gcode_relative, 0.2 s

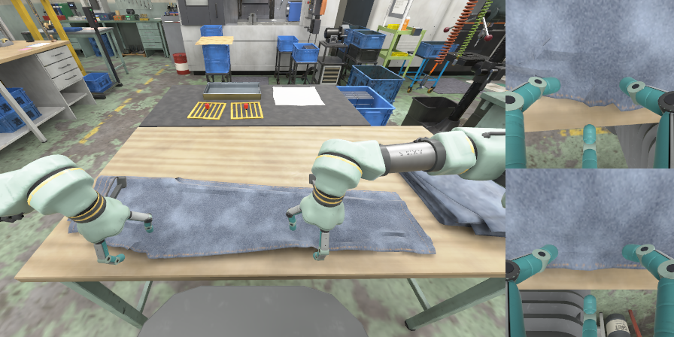R 383 -151 51, 0 0 -100, -49 -87 0, 86, tips 0 -51 147, 44 25 147, -44 26 147. L 375 313 55, 18 -1 -98, 42 -90 9, 79, tips 0 48 147, 41 -24 146, -41 -24 147. Base. Head 0 41. Camera 109 1 519, 75 0 -66, 0 -100 0

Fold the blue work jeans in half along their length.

T1 G91 G1 X-0.9 Y-2.4 Z18.4 A0.0 B0.0 C0.0 S86.6
T2 G91 G1 X-0.8 Y1.5 Z15.2 A0.0 B0.0 C0.0 S79.8
